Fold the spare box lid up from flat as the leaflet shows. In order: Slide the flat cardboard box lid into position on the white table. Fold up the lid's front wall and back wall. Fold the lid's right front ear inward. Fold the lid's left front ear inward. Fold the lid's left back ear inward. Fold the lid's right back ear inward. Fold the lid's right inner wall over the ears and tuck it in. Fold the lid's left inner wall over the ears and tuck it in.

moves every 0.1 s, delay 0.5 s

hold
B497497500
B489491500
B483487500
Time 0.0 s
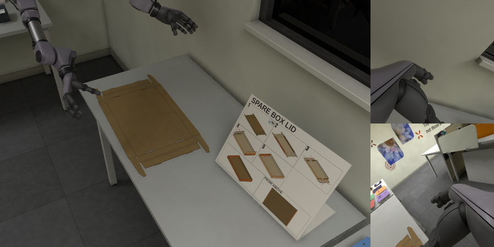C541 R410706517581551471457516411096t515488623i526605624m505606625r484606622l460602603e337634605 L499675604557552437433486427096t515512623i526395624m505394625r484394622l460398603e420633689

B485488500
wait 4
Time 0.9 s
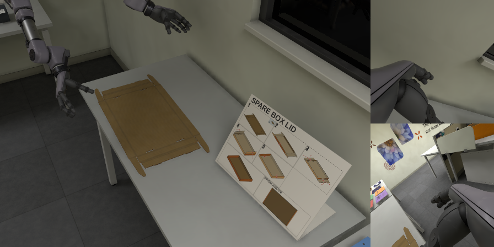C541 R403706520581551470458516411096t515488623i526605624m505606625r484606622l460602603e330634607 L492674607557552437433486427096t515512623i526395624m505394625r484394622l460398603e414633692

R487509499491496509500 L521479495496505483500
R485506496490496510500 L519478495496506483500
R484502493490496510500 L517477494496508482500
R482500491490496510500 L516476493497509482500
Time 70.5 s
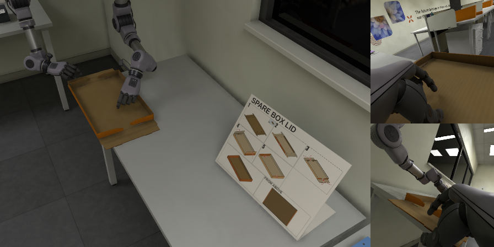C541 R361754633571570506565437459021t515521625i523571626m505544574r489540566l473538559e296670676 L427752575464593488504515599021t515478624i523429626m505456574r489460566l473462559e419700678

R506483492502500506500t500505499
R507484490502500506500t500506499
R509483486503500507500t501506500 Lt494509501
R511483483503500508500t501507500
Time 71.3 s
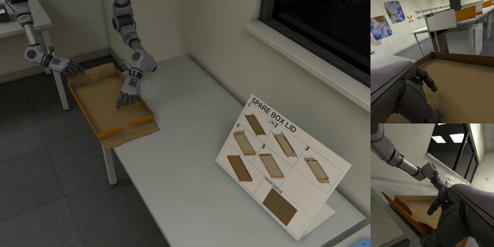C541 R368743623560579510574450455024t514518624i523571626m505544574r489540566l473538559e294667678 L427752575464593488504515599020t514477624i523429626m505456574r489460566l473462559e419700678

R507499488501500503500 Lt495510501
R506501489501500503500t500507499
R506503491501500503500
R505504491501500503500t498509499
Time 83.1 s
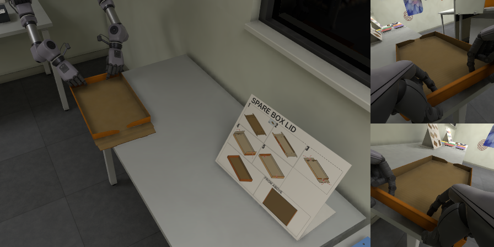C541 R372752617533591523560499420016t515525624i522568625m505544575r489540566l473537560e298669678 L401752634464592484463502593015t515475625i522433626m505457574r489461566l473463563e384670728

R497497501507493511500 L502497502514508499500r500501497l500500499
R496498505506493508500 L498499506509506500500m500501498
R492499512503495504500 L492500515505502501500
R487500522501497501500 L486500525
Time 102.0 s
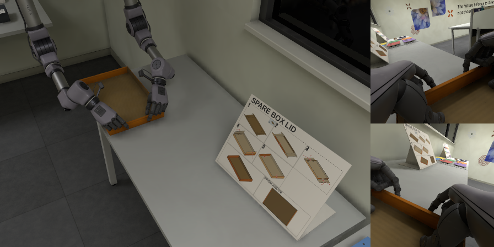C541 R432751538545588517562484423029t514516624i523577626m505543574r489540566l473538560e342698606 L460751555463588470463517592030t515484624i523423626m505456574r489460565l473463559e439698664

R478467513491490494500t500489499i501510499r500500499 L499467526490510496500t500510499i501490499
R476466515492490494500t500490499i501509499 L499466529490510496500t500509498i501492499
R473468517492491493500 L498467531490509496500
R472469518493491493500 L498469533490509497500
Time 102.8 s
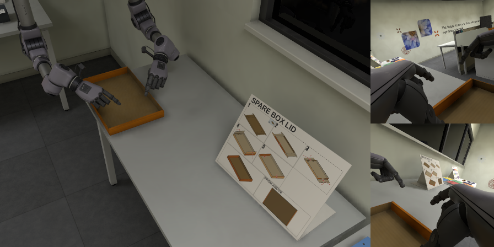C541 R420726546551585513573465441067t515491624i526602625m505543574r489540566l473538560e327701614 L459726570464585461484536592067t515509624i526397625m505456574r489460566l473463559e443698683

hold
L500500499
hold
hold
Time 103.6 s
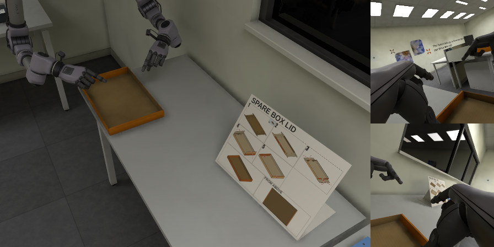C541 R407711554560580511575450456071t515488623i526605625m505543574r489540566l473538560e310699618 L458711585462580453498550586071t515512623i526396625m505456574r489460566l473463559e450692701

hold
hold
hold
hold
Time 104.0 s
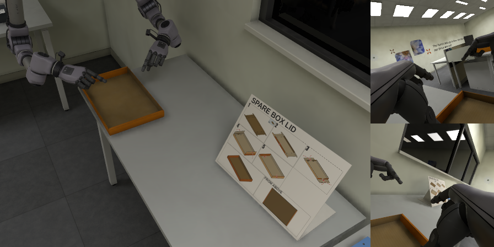C541 R407711554560580511575450456071t515488623i526605625m505543574r489540566l473538560e311699618 L458711585462580453498550586071t515512623i526396625m505456574r489460566l473463559e450692701

hold
hold
hold
hold
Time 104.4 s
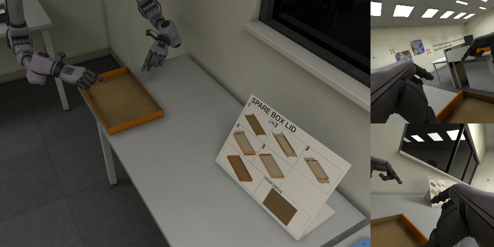C541 R407711554560580511575450456071t515488623i526605625m505543574r489540566l473538560e311699618 L458711585462580453498550586071t515512623i526396625m505456574r489460566l473463559e450692702

hold
hold
hold
hold
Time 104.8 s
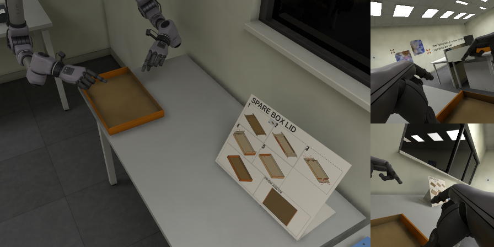C541 R407711554560580511575450456071t515488623i526605625m505543574r489540566l473538560e311699618 L458711585462580453498550586071t515512623i526396625m505456574r489460566l473463559e450692701

hold
hold
hold
hold
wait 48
done
